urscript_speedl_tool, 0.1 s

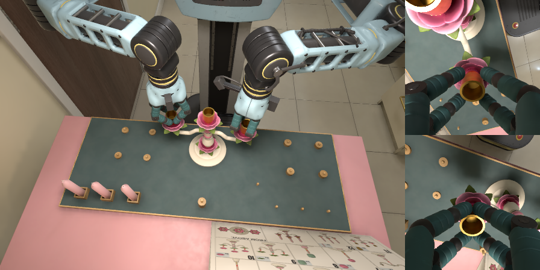R -82 510 341, 0 100 0, 97 0 23, 0, tips 19 -8 130, 19 8 130, -19 8 130, -19 -8 130. L 105 510 312, 0 100 0, 45 0 89, 16, tips 19 16 131, 19 -16 131, -19 -16 131, -19 16 131. Base. Camera 696, -1 87 48, 100 1 0

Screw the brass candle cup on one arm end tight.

speedl(in_tool([0.000, 0.000, 0.000, 0.00, 0.00, 0.00]), a=5) # right
rq_move(255) # right
set_thumb([0.000, 0.000, 0.000]) # right
set_index([0.000, 0.000, 0.000]) # right
set_middle([0.000, 0.000, 0.000]) # right
set_ring([0.000, 0.000, 0.000]) # right
speedl(in_tool([0.003, 0.002, 0.002, 0.00, -0.01, -2.09]), a=5) # left
rq_move(219) # left
set_thumb([0.000, 0.000, 0.000]) # left
set_index([0.000, 0.000, 0.000]) # left
set_middle([0.000, 0.000, 0.000]) # left
set_ring([0.000, 0.000, 0.000]) # left
set_base([0.000, 0.000, 0.00])
